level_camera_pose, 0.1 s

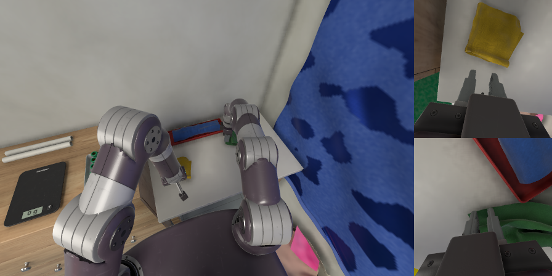R 118 807 626, 0 100 -1, 19 1 98, 19. L -141 726 330, -10 95 30, 94 0 33, 28. Base. Head -20 52. Camera 832, 0 79 61, 100 0 0
R529702407500600499519501598019 L465682333490595530594500533028 B500500500 E500500

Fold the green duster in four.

R529704406
